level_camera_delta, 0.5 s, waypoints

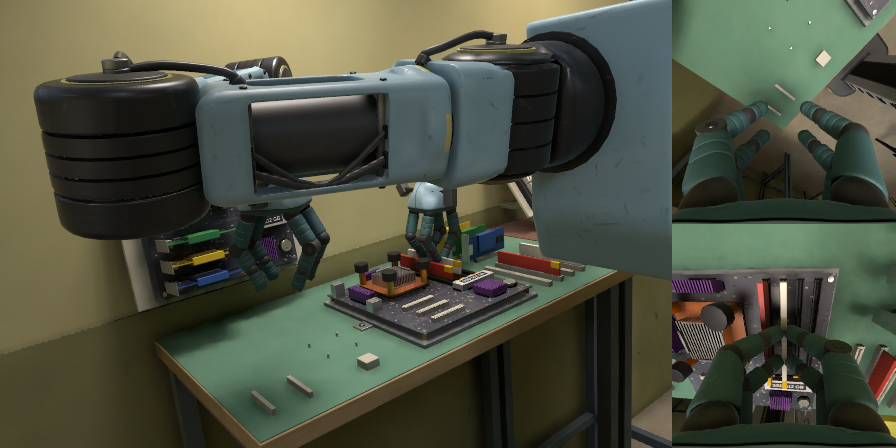R 145 290 957, -7 100 -4, 82 9 57, 0, tips 19 -7 129, 19 7 130, -19 8 130, -19 -7 130. L -86 199 636, 0 100 0, 96 0 -29, 33, tips 19 24 131, 19 -24 131, -19 -24 131, -19 24 131. Base. Camera 350, -2 22 98, 99 11 0

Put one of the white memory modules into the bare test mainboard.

R500518500500500499500t500531477i500455456m500456458r500543458 L500500502500500500500t501500500i500500500m500500500r500500500 B500500500
